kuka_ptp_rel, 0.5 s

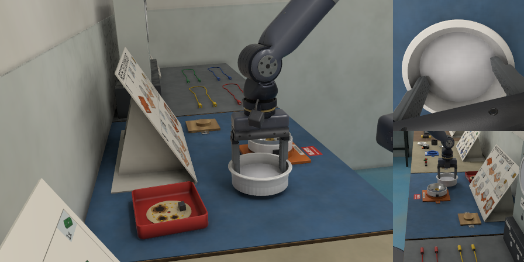R joints 10 48 85 0 46 -78, 528 -83 867, 0 0 -100, 93 -38 0, 88. Torso joints 526. Base. Camera 961 537 1225, -40 -85 -34, -90 44 -5

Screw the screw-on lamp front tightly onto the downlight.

PTP_REL {A1 7.72, A2 -11.03, A3 6.63, A4 0.01, A5 3.96, A6 -39.38}
GRIP(90.2)
